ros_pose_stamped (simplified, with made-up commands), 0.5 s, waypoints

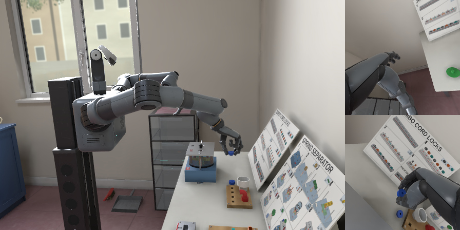R 653 -83 125, 2 0 -100, 99 11 2, 19, tips 16 28 123, 25 64 125, 6 64 124, -13 42 57. L 461 330 213, 0 0 -100, -96 -28 0, 96, tips 17 32 109, 31 -126 110, 6 -127 111, -20 -126 107. Base. Camera 479 -1294 573, -7 97 -22, 100 6 -5
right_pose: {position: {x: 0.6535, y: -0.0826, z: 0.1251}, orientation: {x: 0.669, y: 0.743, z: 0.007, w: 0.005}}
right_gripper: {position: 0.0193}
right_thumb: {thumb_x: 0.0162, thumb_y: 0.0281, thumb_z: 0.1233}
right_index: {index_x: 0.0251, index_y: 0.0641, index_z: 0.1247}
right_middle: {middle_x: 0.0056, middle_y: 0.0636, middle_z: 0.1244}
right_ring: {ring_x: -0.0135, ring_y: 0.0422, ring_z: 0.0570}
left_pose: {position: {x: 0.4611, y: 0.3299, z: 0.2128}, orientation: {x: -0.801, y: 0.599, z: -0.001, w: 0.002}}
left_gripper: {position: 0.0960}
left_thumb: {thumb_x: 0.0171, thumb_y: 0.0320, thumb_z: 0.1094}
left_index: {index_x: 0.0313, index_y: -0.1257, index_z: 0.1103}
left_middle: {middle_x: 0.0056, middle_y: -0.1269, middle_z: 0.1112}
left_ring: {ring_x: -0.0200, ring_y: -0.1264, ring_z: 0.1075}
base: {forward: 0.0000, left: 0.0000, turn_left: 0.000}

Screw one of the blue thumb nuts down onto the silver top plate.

right_pose: {position: {x: 0.5536, y: -0.1058, z: 0.1856}, orientation: {x: 0.551, y: 0.835, z: 0.002, w: -0.001}}
right_gripper: {position: 0.0048}
right_thumb: {thumb_x: 0.0177, thumb_y: 0.0434, thumb_z: 0.1186}
right_index: {index_x: 0.0241, index_y: 0.0553, index_z: 0.1217}
right_middle: {middle_x: 0.0056, middle_y: 0.0564, middle_z: 0.1216}
right_ring: {ring_x: -0.0133, ring_y: 0.0415, ring_z: 0.0574}
left_pose: {position: {x: 0.4609, y: 0.3296, z: 0.2131}, orientation: {x: -0.801, y: 0.599, z: -0.001, w: 0.003}}
left_thumb: {thumb_x: 0.0170, thumb_y: 0.0324, thumb_z: 0.1097}
left_index: {index_x: 0.0310, index_y: -0.1254, index_z: 0.1103}
left_middle: {middle_x: 0.0056, middle_y: -0.1266, middle_z: 0.1115}
left_ring: {ring_x: -0.0203, ring_y: -0.1264, ring_z: 0.1074}
